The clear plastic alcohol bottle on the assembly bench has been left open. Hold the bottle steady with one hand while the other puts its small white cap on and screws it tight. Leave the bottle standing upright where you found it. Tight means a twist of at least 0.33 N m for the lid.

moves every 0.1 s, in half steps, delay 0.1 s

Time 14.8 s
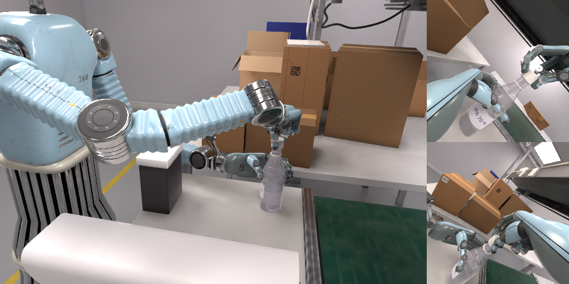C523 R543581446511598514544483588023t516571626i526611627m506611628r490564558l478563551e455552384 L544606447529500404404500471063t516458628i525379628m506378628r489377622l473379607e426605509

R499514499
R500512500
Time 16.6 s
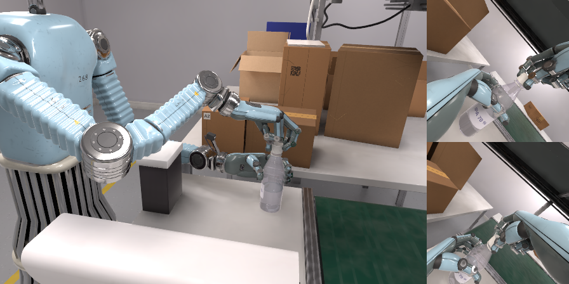C523 R542584447517598494598483491023t516571626i526610627m506611628r490564558l478563551e452565394 L544606447529500404404500471063t516457628i525378628m506378628r489377622l473379607e426605510

R502504504497564500500
R502504504497558500500
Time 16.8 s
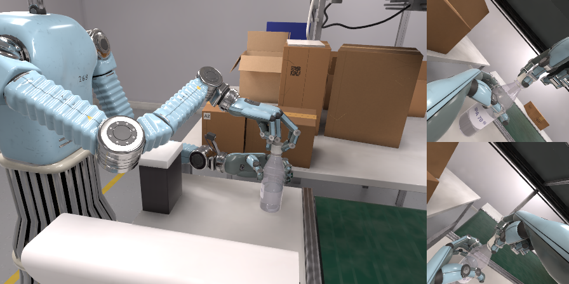C523 R543584448515598490593482468023t516571626i526610627m506611628r490564558l478563551e455564405 L544606447529500404404500471063t516457628i525378628m506378628r489377622l473379607e426605509

R500504503497550500500
R499504501497542500500
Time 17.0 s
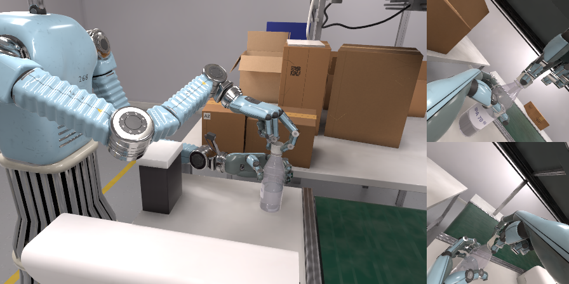C523 R543584448513598487585482450023t516571626i526610627m506611628r490564558l478563551e457562414 L544606447529500404404500471063t516457628i525378628m506378628r489377622l473379607e426605509

R499504501499526501500
R499504501499510501500
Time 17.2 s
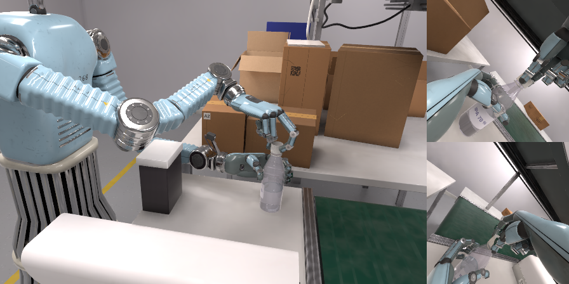C523 R543584448512598485579482442023t516571626i526610627m506611628r490564558l478563551e458560420 L544606447529500404404500471063t516457628i525378628m506378628r489377622l473379607e426605509

hold
hold
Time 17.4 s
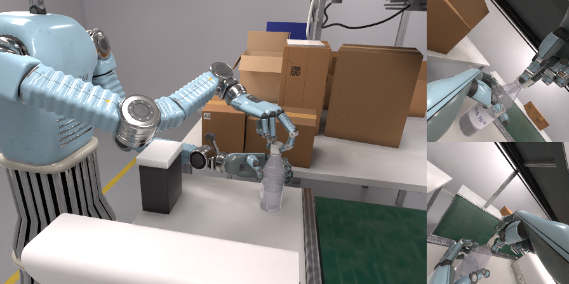C523 R542584448511598485579482441023t516571626i526610627m506611628r490564558l478563551e458560421 L543606447529500404404500471063t516457628i525378628m506378628r489377622l473379607e426605510

Rt502511497i498491498m500490497
Rt501505499i499496499m500496499
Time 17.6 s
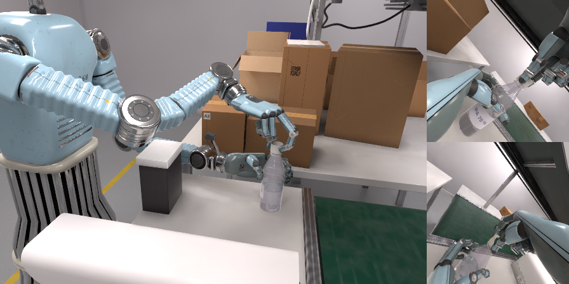C523 R542584448512598485579482441023t516571626i526610627m506611628r490564558l478563551e458560421 L544606447528500404404500472063t516457628i525378628m506378628r489377622l473379607e426605510

Rt500499499i500501500m500501500l500500501
Rt500498500i500503500m500503500l500500501
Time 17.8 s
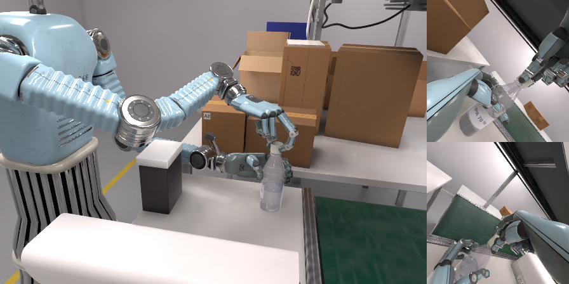C523 R542584448512598485579482441025t516570626i526611627m506612628r490564558l478563551e458560421 L544606447528500404404500472063t516457628i525378628m506378628r489377622l473379607e426605510

Rt500496500i500504500m500505500l501500500
Rt500492501i500506500m500507500r500500502l501498503
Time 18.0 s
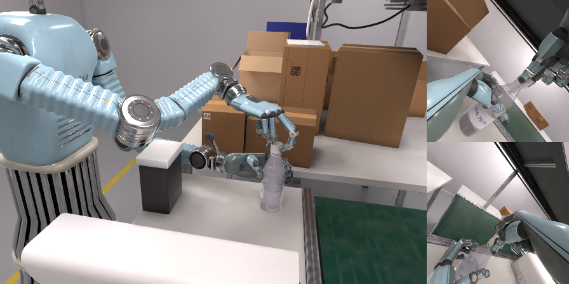C523 R542584448511598485579482441029t516569626i526614627m506614628r490564558l478563552e458560421 L544606447529500404404500471063t516457628i525378628m506378628r489377622l473379607e426605510

Rt500491501r500499509l501500504
Rt500492501i500503500m500502500r500500506l501498507
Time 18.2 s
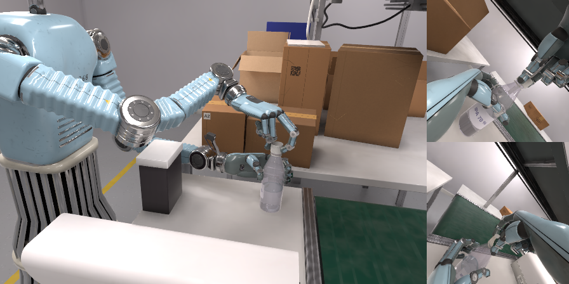C523 R542585448511598485579482441039t516563627i526617627m506619628r490564561l478562554e458560421 L544606447529500404404500471063t516457628i525378628m506378628r489377622l473379607e426605509

R499498499500498500500t500497501i499500500m500499500r500500504l501500504
R499498499500486500500r500498505
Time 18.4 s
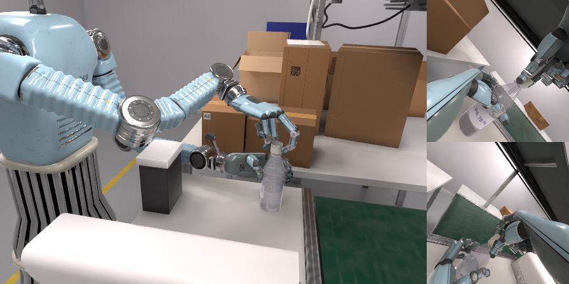C523 R542585448511598485579482441042t516560627i526618627m506619628r490564565l479561558e458560420 L544606447529500404404500471063t516457628i525378628m506378628r489377622l473379607e426605509

R500500497501472501500t500501500r500498505l501500502
R498500496501458501500l501500502e489520426
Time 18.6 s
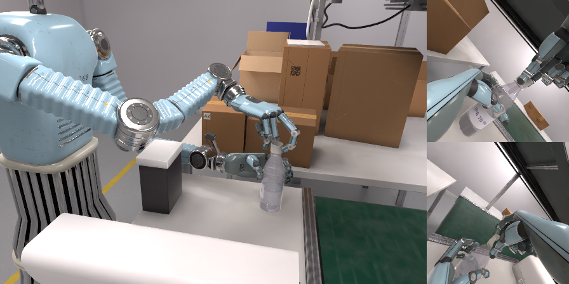C523 R542585448512598486585482450041t516560628i525618628m506618628r490562568l479561558e457562415 L544606447529500404404500471063t516457628i525378628m506378628r489377622l473379607e426605509

R498500496503450500500r500501502l501500502
R497500495504444501500r500501502l501500502
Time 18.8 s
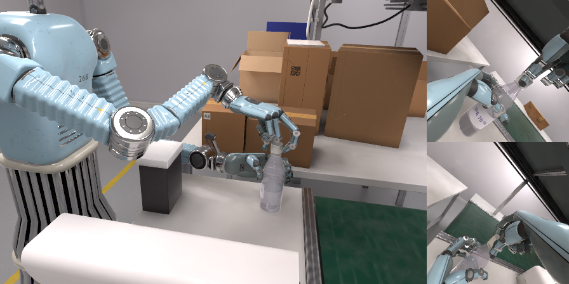C523 R543585448515598489593482467041t516561627i525617628m506618628r490562570l479561560e455564406 L544606447529500404404500471063t516457628i525378628m506378628r489377622l473379607e426605510

R498500493503438503500l501500502
R500498494503432503500r500501501e475496402
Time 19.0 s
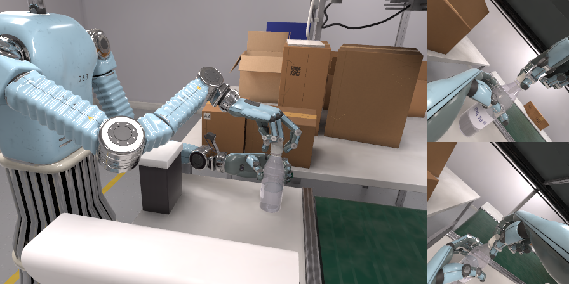C523 R542585447516599494598484490041t516561627i525617628m506618628r491562571l479561561e452566396 L544606447529500404404500471063t516457628i525378628m506378628r489377622l473379607e426605510

R500498494504430501500l501500502
R500498494504430501500
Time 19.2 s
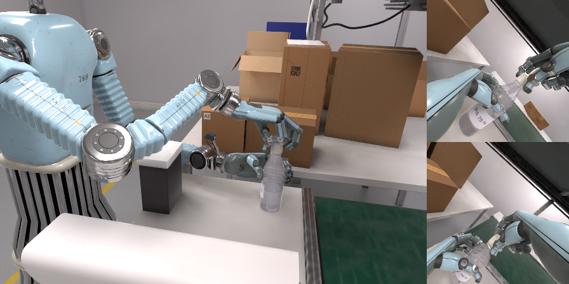C523 R542585447516599498597484516041t516561627i525617628m506618628r491563572l479561562e449564386 L544606447529500404404500471063t516457628i525378628m506378628r489377622l473379607e426605510

R501498496504430504500
R503496494504432504500
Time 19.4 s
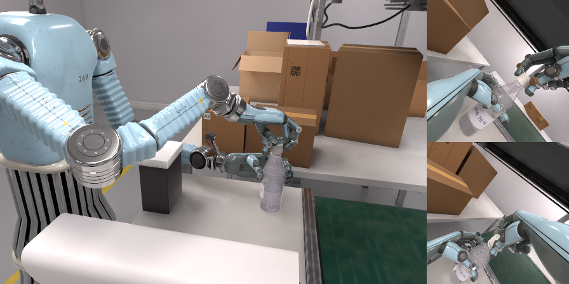C523 R542585447514599503590486542041t516561627i525617628m506618628r491563572l480561563e448560378 L544606447529500404404501471063t516457628i525378628m506378628r489377622l473379607e426605510

R504494493504438501500
R505494494504442501500
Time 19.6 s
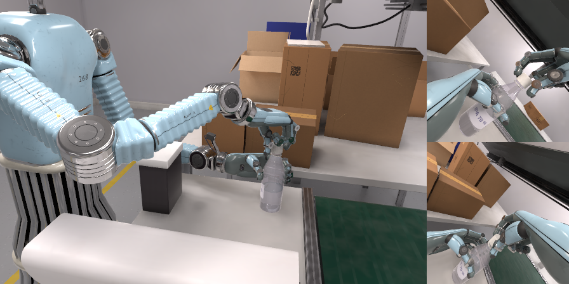C523 R542585446512599507577486562041t516561627i525617628m506618628r491563572l480561563e449555375 L544606447529500404404500471063t516457628i525378628m506378628r489377622l473379607e426605509

R508494497504446501500
R506494500504452501500
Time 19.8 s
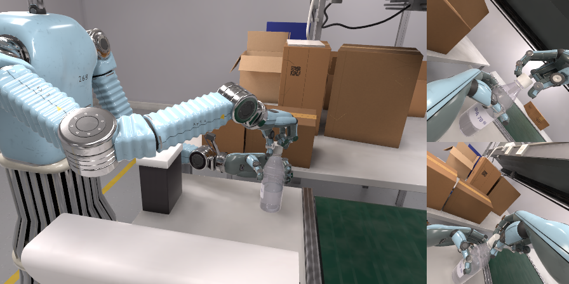C523 R543584446510599510562486577041t516561627i525617628m506618628r491563572l480561563e451553378 L544606447529500404404500471063t516457628i525378628m506378628r489377622l473379607e426605509

R501498501503458503500
R501498501501472501500
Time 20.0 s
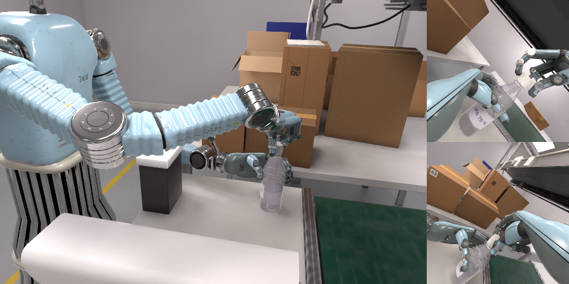C523 R543584446507599513548485586041t516561627i525617628m506618628r491563572l480561563e455551384 L544606447529500404404500471063t516457628i525378628m506378628r489377622l473379607e426605509

hold
hold
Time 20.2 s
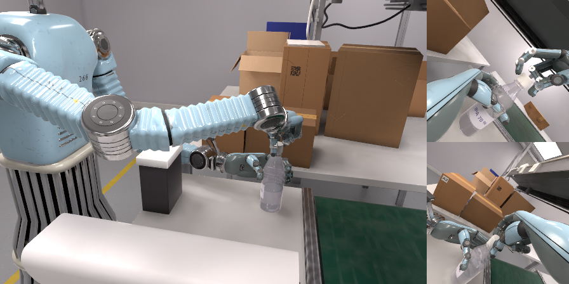C523 R543584446506599514544485588041t516561627i525617628m506618628r491563572l480561563e456550386 L544606447529500404404500471063t516457628i525378628m506378628r489377622l473379607e426605509

Lt501488501r501503501l499501500
Rt500502500i500498500m500498500
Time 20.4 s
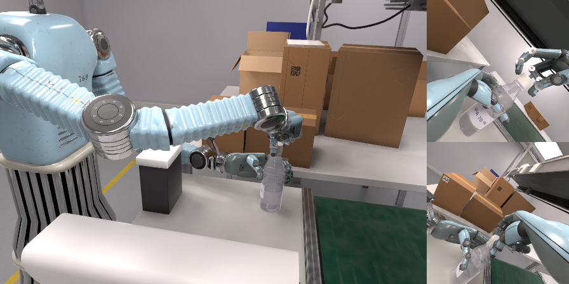C523 R543584446506599514544485588041t516561627i525617628m506618628r491563572l480561563e456550386 L544606447529500404404500471062t516457628i525378628m506378628r489377622l473379607e426605509

R499500501t500509501i500490500m500489500
R499500501t500510499
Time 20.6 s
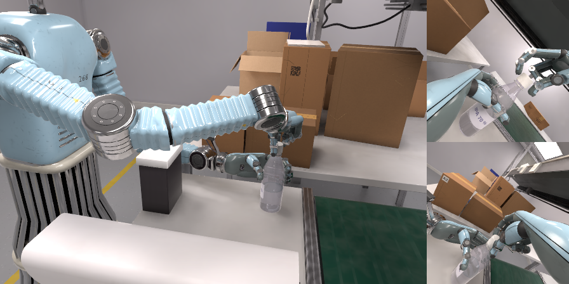C523 R543584446506599514545485588035t516563628i525615628m506615628r491563572l480561563e456550386 L544606447529500404404501471062t517457628i525379628m506378628r490377623l472380607e426605509

R500500500497500500500t500505501i500495500m500495499r500500499l500500499
R500500500t501508497i500495499m500496498r500500496l500500497
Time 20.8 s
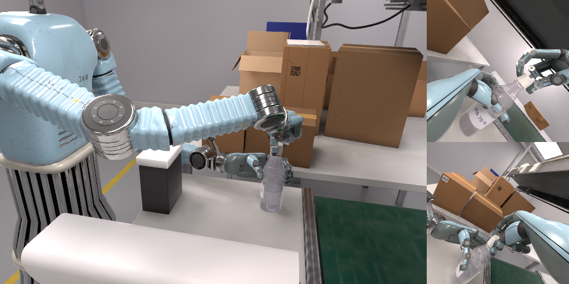C523 R543584446506599513545486588027t516567628i526611628m506610628r491563572l480561563e456550386 L544606447529500404404501471062t517457628i525379628m506378628r490377623l472380607e426605509

R500500500500512500500t501511497i499493499m500495498l501500496
R497500500500528500500m500494498r500500496
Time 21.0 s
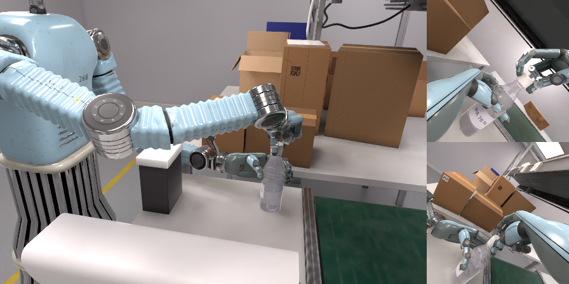C523 R544584446506599512548486587025t516569627i526610628m506610627r491563569l479561560e455551385 L544606447529500404404500471062t517457628i525378628m506378628r490377623l472380607e426605509

R496500499499540499500t501511497i499491498m500493498r500500496l501500497
R497502500500550500500t501511498m500492498l501500497
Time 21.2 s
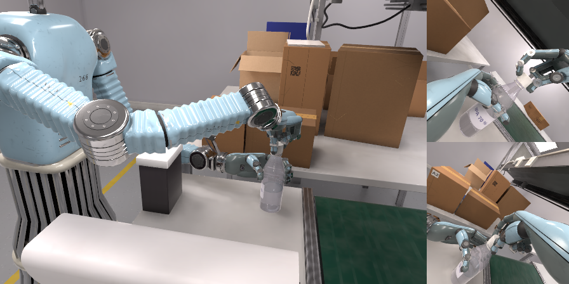C523 R543584446509599511561486578025t516569626i526611628m506610627r491563567l480561558e452552379 L544606447528500404404500472062t517457628i525378628m506378628r490377623l472380607e426605510

R495502503500554500500r499500496l501500497
R493502505500558500500r499500496l500500497e485514487
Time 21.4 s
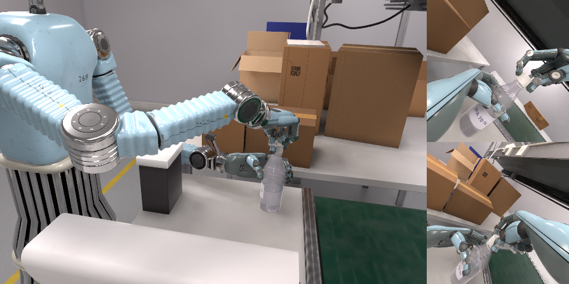C523 R543584446511599509576486564024t516570626i526611627m506610627r491563565l480561556e450551375 L544606447528500404404500472062t517457628i525379628m506378628r490377623l472380607e426605510

R496502504500562500500e494534513
R499502504500566500500t501509498r500500496l500500497
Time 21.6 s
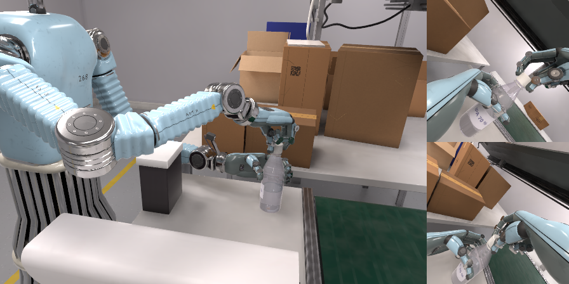C523 R543584447513599506588486545024t516570627i527611627m506610627r491562563l479561555e449555376 L543606447528500404404501472062t517457628i525379628m506378628r490377623l472380607e426605510

R499502504497570500500
R499502504497572500500r500501497l500501497
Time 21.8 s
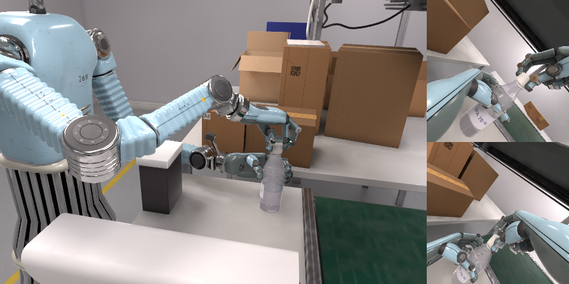C523 R543584447514599502597485520024t516569627i527611627m506610627r491562561l479561553e450559382 L543606447529500404404500471062t517457628i525379628m506378628r490377623l472380607e426605510

R500500503499570501500 Lt499488500r500503500l501501500
R500500503499568501500
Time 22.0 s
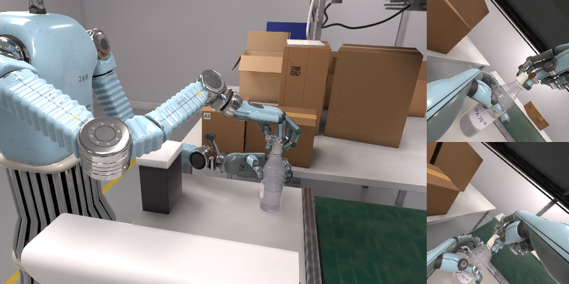C523 R543584447515599499599485493025t516569626i527610627m506610627r491563560l478562552e453562391 L544606447529500404404500471062t517457628i525379628m506378628r490377623l472380607e426605510

R499500504497564500500r499502498
R499500504497558500500e525482592
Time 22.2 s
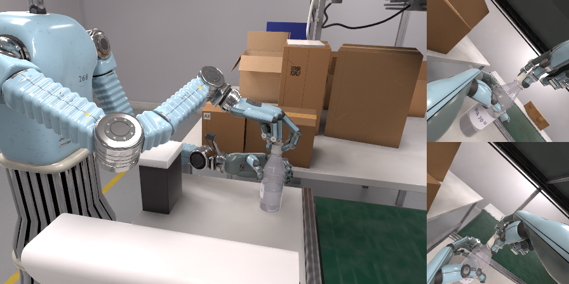C523 R543584447515599495594484470025t516569626i526610627m506610627r491563559l478563551e456562401 L544606447529500404404500471063t517457628i525378628m506378628r490377623l473380606e426605509

R499500504499552501500
R497500503497544503500
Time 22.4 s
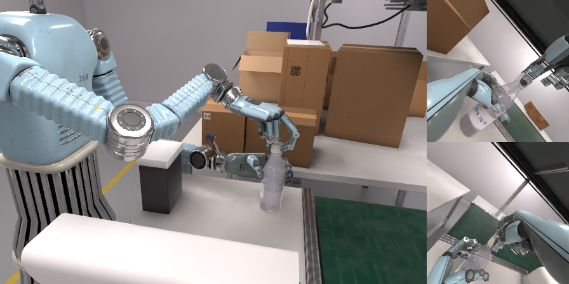C523 R543584448514599492586484452024t516569626i526610627m506609627r490564558l478563551e458559410 L544606447529500404404500471063t517457628i525378628m506378628r489377623l473380606e426605509

R496500502497530503500
hold
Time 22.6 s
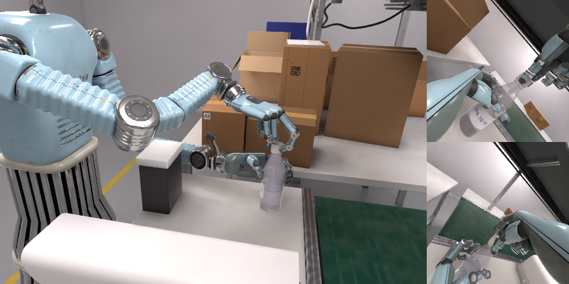C523 R543584448512599490580484442024t516569626i526610627m506610627r490564558l478563551e459558416 L544606447529500404404500471063t517457628i525378628m506378628r489377623l473380606e426605510

hold
hold
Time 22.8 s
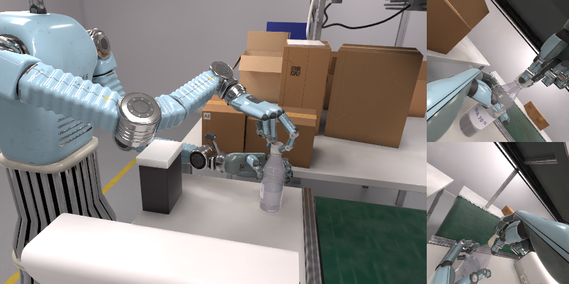C523 R543584448512599489579484441024t516569626i526610627m506610627r490564558l478563551e459558417 L544606447529500404404500471063t517457628i525378628m506378628r489377623l473380606e426605510

R499500501t502509498m500493498
Rt501504499i499496499m500497499
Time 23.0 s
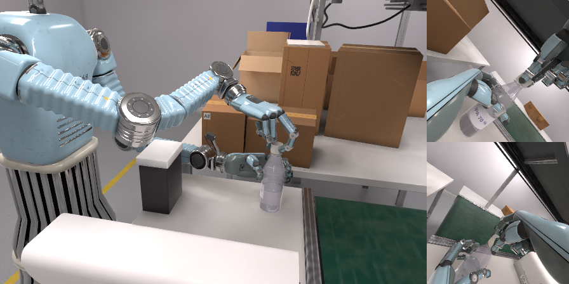C523 R543584448512599489579484441024t516569626i526610627m506610627r490564558l478563551e459557417 L544606447528500404404500472063t517457628i525378628m506378628r489377623l473380606e426605510

Rt500500499i500501500m500501500
Rt500498500i500502500m500502500
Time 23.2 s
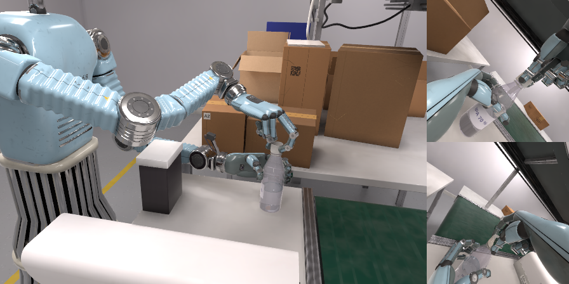C523 R543584448512599489579484441026t516568626i526611627m507610627r490564558l478563551e459557417 L544606447528500404404500472063t517457628i525378628m506378628r489377623l473380606e426605510

Rt500496501i500504500m500504500
Rt500492501i500506500m500506500r500500502l501499503
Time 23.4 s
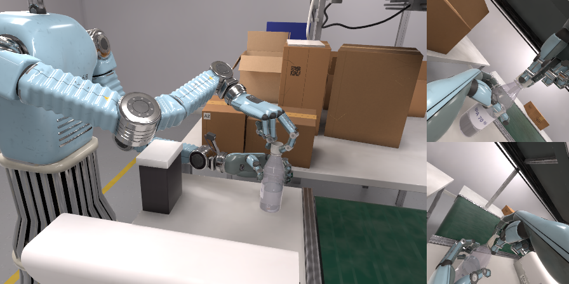C523 R542584448511599489579484441030t516567626i527613628m506612627r490564558l478563551e459557417 L544606447528500404404500472063t517457628i525378628m506378628r489377623l473380606e426605510

Rt500492501i499506500m500507500r500500505
Rt500495501i499503500m500504500r501497507l501498507
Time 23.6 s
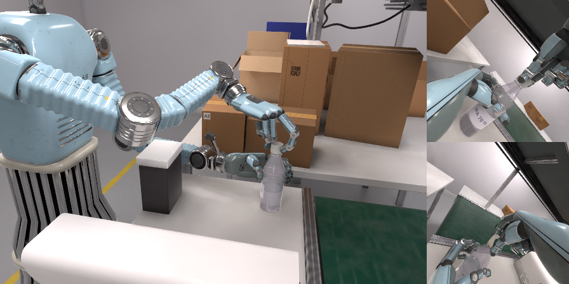C523 R542584448511599490579485441039t516562627i526618628m507617627r490564560l478562553e459557417 L544606447529500404404500471063t517457628i525378628m506378628r489377623l473380606e426605509

Rt500499500i499500500m500501500r500499508l501500505 Ll499501500
R499498499500490500500r500500505l500501504
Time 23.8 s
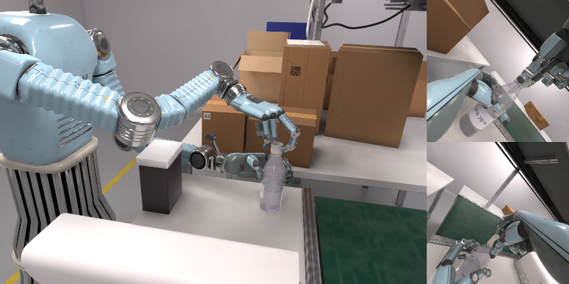C523 R542584448511599490579485441042t516560627i526618628m507618627r491562565l479561558e459557417 L544606447529500404404500471063t517457628i525378628m506378628r489377623l473380606e426605509

R500498497500474500500m500499500r499501505l501501503
R500500494500462500500r500500503
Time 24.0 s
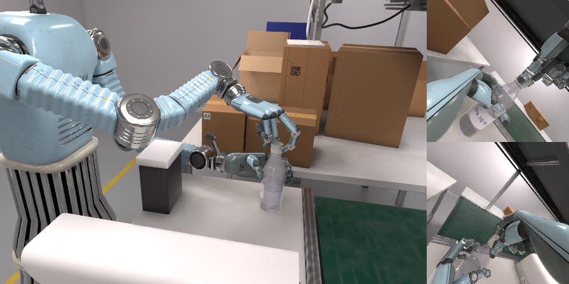C523 R543584448512599490584485449041t516561627i526618628m507618627r491563568l478562559e458559412 L544606447529500404404500471063t517457628i525378628m506378628r489377623l472380606e426605510

R498502496501452501500r500500503
R500500497501444501500r500500502l501500501e482510409
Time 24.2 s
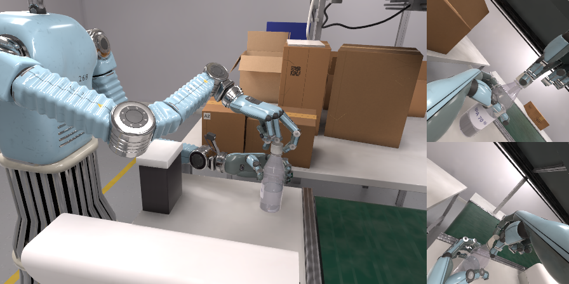C523 R543584447513599493592485465040t516561627i526618628m507618627r491563570l479562561e456561404 L544606447529500404404500471063t517457628i525378628m506378628r489377623l472380606e426605510

R501500496501438501500l501500501
R500500494501434501500
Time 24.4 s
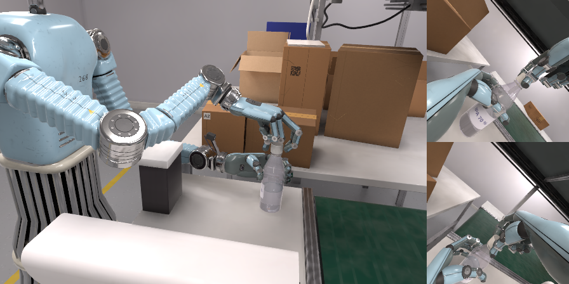C523 R543585447514599496598486488040t516561627i525618628m507618627r491563571l479562561e454561394 L544606447529500404404500471063t517457628i525378628m506378628r489377623l472380606e426605509

R498498496503432500500l501499501
R500500497504430501500
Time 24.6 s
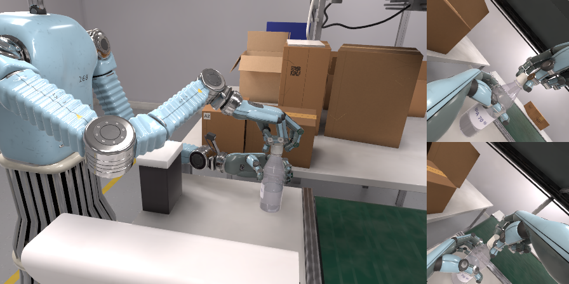C523 R543585447514599500598486514040t516561627i525618628m507617627r491563571l479561562e451561384 L544606447529500404404500471063t517457628i525378628m506378628r489377623l472380606e426605510

R501500496503430503500l501499501e485458436
R501496496504434501500
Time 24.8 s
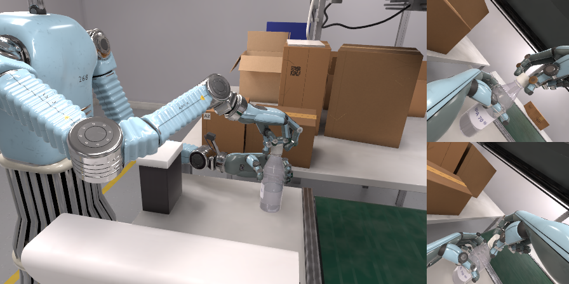C523 R542585447512599504591487540040t516561627i525618628m507617627r491563571l479561562e449556377 L544606447529500404404500471063t517457628i525378628m506378628r489377623l472380606e426605510

R503494494504438501500
R505496494503442500500
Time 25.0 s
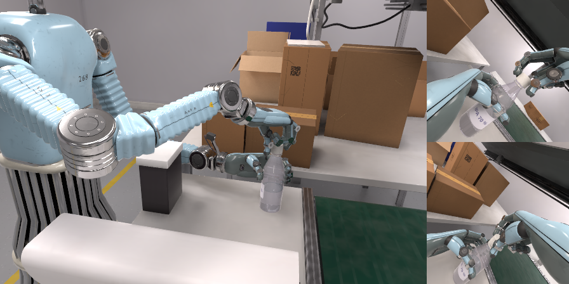C523 R542585447510599507579487560040t516561627i525618628m507617627r491563572l479561562e450551374 L544606447529500404404500471063t517457628i525378628m506378628r489377623l472380606e426605509

R507496495503446500500
R506496500503450500500
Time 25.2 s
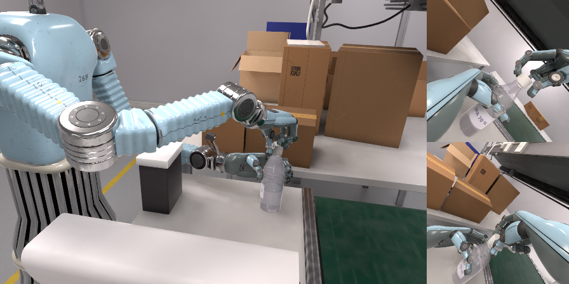C523 R543585446509599510564487575040t516561627i525618628m507617627r491563572l479561562e451550377 L544606447529500404404500471063t517457628i525378628m506378628r489377623l472380606e426605509

R504496501503456500500
R501498501501468501500
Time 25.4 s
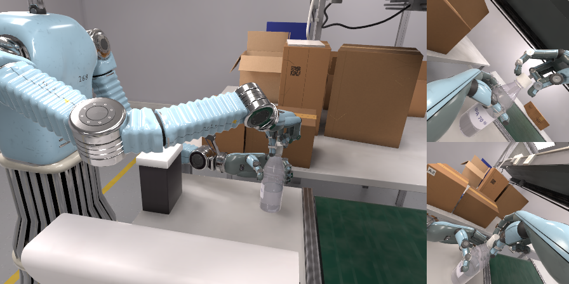C523 R543584446507599512550486585040t516561627i525618628m507617627r491563572l479561562e455550383 L544606447529500404404500471063t517457628i525378628m506378628r489377623l472380606e426605509

R499498501500486500500
hold
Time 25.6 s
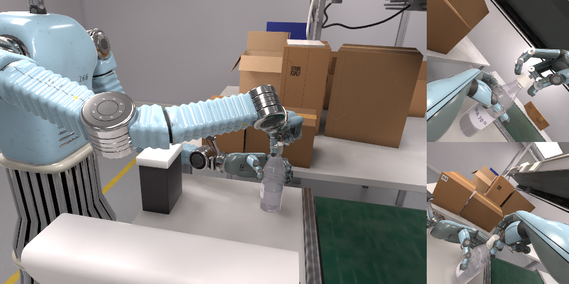C523 R543584447506599513544485589040t516561627i525618628m507617627r491563572l479561562e456549386 L544606447529500404404500471063t517457628i525378628m506378628r489377623l472380606e426605509

R499500499500500500500
R500500500
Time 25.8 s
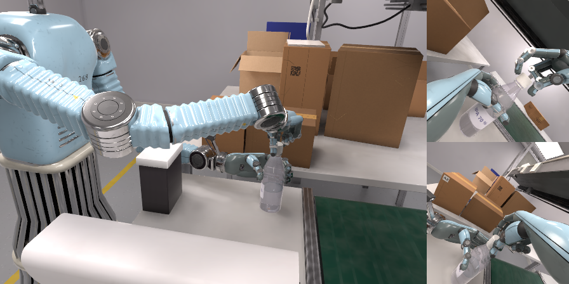C523 R543584446506599513544485589040t516561627i525618628m507617627r491563572l479561562e456549386 L544606447529500404404500471063t517457628i525378628m506378628r489377623l472380606e426605509

hold
hold
